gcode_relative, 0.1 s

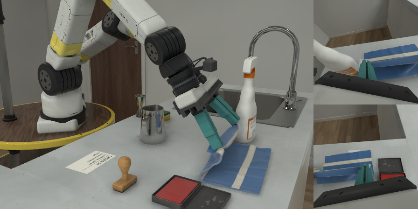R 459 -688 98, 42 -28 -87, -56 -83 0, 3. L 592 -524 95, 64 -37 -67, -73 -56 -40, 3. Camera 152 -1317 378, 24 94 -26, 97 -25 0

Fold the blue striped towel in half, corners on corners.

T1 G91 G1 X8.8 Y-8.3 Z-13.1 A-0.2 B-0.5 C0.0 S0.9
T2 G91 G1 X8.6 Y-8.7 Z-12.2 A-0.2 B-0.1 C-0.1 S5.1
